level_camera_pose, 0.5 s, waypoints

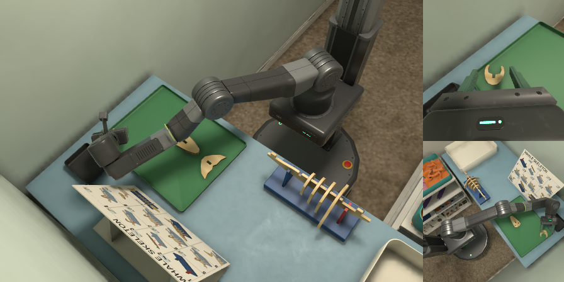R -425 1119 746, -14 66 74, 98 0 18, 72. Base. Camera 1185, -6 85 52, 100 7 0
R394780437486566574598500518072 B500500500

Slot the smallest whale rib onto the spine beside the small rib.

R393791441487565575598499518072
